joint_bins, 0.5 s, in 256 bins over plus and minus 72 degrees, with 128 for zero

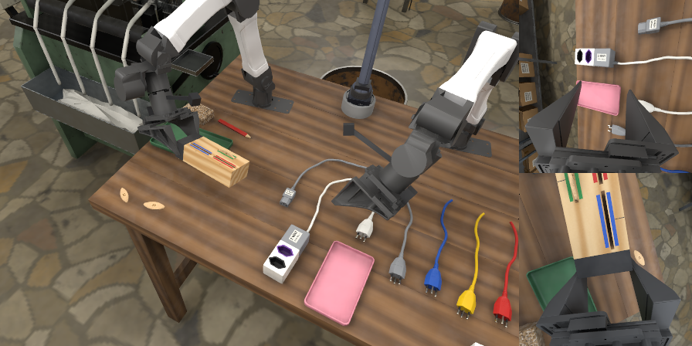R joints -30 14 100 55 59 76, 432 -374 970, 40 36 -84, 91 -29 30, 68. L joints 23 26 77 46 73 92, 491 20 1004, 34 -47 -82, -81 30 -50, 75. Camera 1020 6 1647, -62 -21 -75, -32 95 0

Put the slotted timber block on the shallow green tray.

100 143 108 159 136 93 196 124 127 129 133 129 124 255
